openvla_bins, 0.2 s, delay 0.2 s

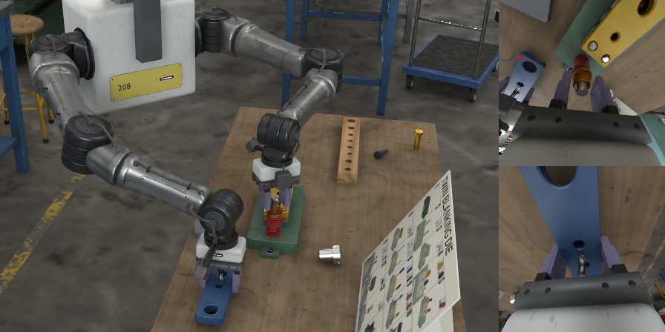R -60 243 1568, -3 87 49, -98 -11 14, 56. L 57 78 1684, -3 87 48, 93 -15 33, 35. Base. Camera 1003, 3 -87 -49

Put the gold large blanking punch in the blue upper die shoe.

137 95 130 128 128 128 125 150 108 145 128 128 128 108 128 128 128
